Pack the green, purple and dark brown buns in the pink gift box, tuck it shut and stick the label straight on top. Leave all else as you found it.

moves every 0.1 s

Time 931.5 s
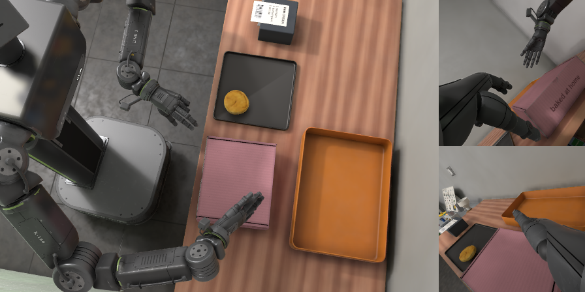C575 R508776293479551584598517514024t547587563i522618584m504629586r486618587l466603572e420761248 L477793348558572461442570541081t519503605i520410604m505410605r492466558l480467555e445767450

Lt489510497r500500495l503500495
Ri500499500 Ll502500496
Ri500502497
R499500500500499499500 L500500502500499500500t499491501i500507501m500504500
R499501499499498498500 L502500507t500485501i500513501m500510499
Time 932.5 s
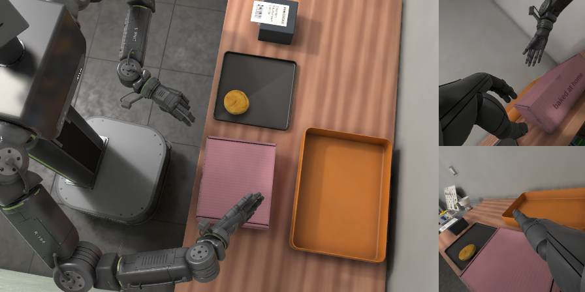C575 R508777293479552583598516515024t547587563i522618585m504629586r486619586l466603572e420761248 L477793350559571462442570541040t513486604i520435606m505432605r491466556l482468550e444766452

Li500505500m500505500
Lt500501500i500502500m500501500
Lt501491499i499507499m500504499r500500499l500499499
R499500500500499499500 L500500503t500498500i500501500m500502500r500500499l500499500
R499501498499498498500 L502500508500499499500t501490498i499505499m500506499l500500499
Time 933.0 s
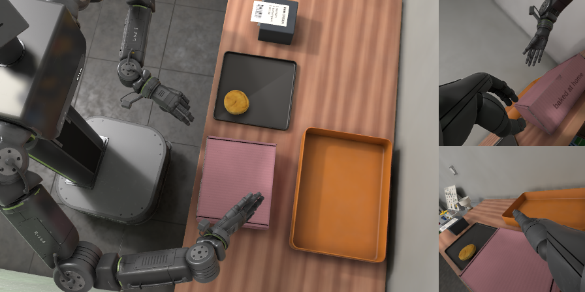C575 R508777292479552583598515516024t547587563i522618585m504629586r486619586l466603572e420762248 L478793351559571462442570541028t513480604i520440605m505439605r491466555l482467550e444766452

R499502496498497496500 L505500515500498499500t500503500i500498500m500500501r500500501l500500501
R499503494497496494500 L508501520499497499500m500499500
R499505492495494491500 L512502529499496498500t499505501
R498507489494492489500 L516503540499495497500
R498509486492490486500 L520504550499494497500
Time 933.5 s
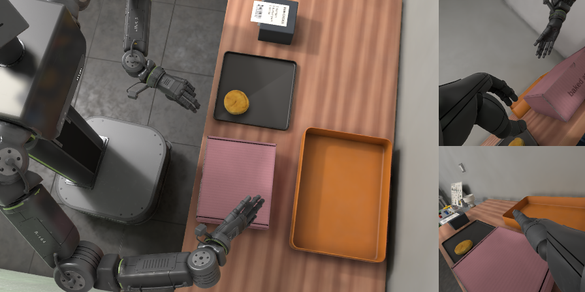C575 R508779289478559578597505523024t547587563i522618585m504629586r486619586l466603572e421762248 L483794362562569464441572537032t513483604i520439605m505438605r491466556l482467551e442761458

R498510484491488485500 L524504557498493496500e493464528
R498511483491488484500 L525504560498492496500
R498510483491487483500e504493497 L526504561498492496500
R498510483491487483500e503492495 L526504562498492496500
R498510483491487483500e503491495 L526504562498492496500
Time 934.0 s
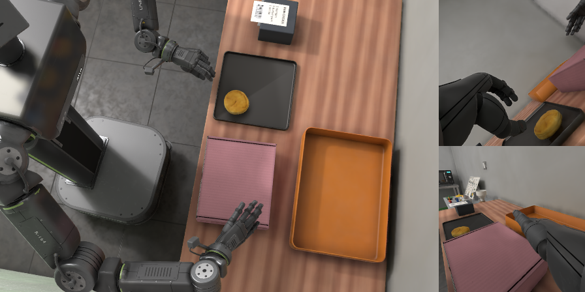C575 R508784282481572567591488539024t547587563i522618585m504629586r486619586l466603572e422760248 L493796385569565468442576529032t512483604i520439605m505438605r491466556l482467551e438745469

R498511483491488483500e503492495 L526504562498491496500
R498511483491488483500e503493496 L526503562498491496500
R498511483491488483500e503493497 L526504562499491495500
R497511484491487483500e503493497 L526504562499492495500
R497510483491487483500e503493497 L526504561499492496500
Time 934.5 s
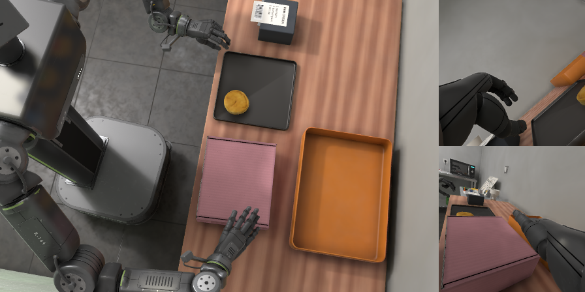C575 R508789275489584554578473557024t547587563i522618585m504629586r486619586l466603572e423757246 L504798412576560475444580520032t512483604i520439605m505438605r491466556l482467551e436736474

R497511483490487483500e503494497 L526504561498491496500
R497511483491488483500e503494497 L526503560498491496500
R497511483491488483500e503494498 L526503559498491496500
R497511483491488484500e503495499 L522503551499493497500
R497511483491488484500e504494498 L517503541499494497500
